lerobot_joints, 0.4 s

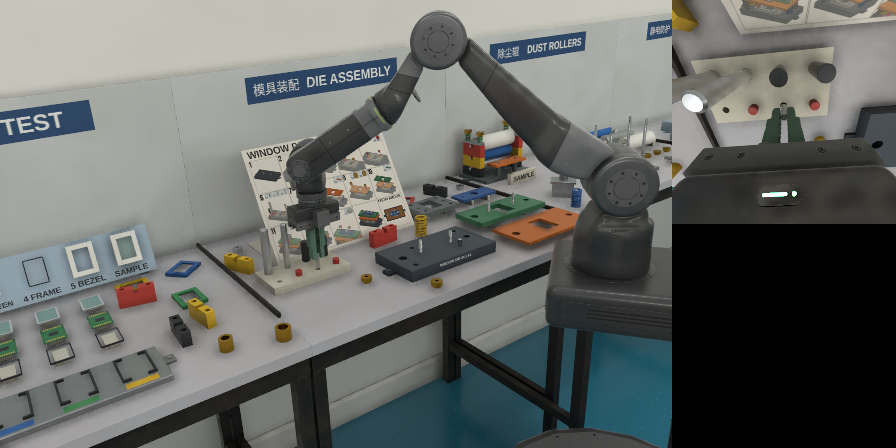R joints -13 57 65 0 57 49, 674 76 61, 0 0 -100, -58 -81 0, 9. Torso joints 463. Base. Camera 127 1200 600, 38 -86 -35, -92 -38 -7
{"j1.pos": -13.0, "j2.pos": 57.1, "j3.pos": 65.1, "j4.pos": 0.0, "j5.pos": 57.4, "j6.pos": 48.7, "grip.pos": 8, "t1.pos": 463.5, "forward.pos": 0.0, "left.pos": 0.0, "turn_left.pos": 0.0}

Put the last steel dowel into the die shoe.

{"j1.pos": -10.3, "j2.pos": 49.2, "j3.pos": 75.4, "j4.pos": 0.1, "j5.pos": 55.1, "j6.pos": 45.9, "grip.pos": 0, "t1.pos": 463.5, "forward.pos": -0.1, "left.pos": 0.2, "turn_left.pos": 0.0}
